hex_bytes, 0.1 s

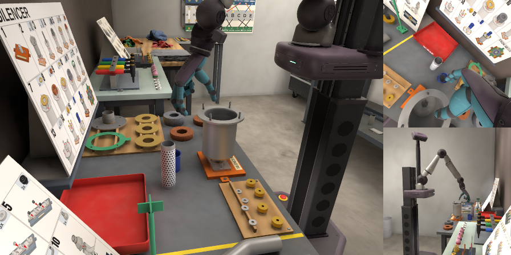R 24 262 715, 35 94 6, -90 35 -27, 80, tips 15 -1 125, 24 92 126, 6 95 125, -10 40 67, -22 39 60. Base. Camera 469, 1 42 91, 100 -2 0

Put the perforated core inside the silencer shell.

8838BF7E074A7E98015DF8008338038007BB8008007C67FF800800800800800800800800800
